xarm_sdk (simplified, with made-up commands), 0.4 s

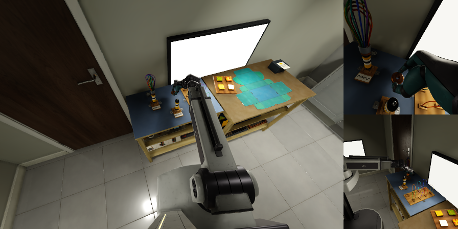R 692 98 180, -5 34 -94, 99 13 -1, 12, tips 16 22 122, 16 65 123, 7 32 71, -8 29 65, -17 31 57. Base. Camera 24 166 892, 55 -4 -84, -8 -100 0
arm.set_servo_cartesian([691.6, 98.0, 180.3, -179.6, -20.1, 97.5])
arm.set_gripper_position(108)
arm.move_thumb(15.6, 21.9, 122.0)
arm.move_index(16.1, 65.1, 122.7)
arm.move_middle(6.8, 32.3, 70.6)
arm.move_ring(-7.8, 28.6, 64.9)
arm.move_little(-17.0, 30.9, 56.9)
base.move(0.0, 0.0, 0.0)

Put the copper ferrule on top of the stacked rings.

arm.set_servo_cartesian([640.4, 74.9, 186.7, -180.0, -20.3, 100.0])
arm.set_gripper_position(0)
arm.move_thumb(17.2, 37.3, 118.0)
arm.move_index(17.7, 51.2, 119.7)
arm.move_middle(6.7, 32.3, 70.8)
arm.move_ring(-7.9, 28.6, 63.6)
arm.move_little(-16.6, 30.8, 57.6)
base.move(0.0, -0.1, 0.0)
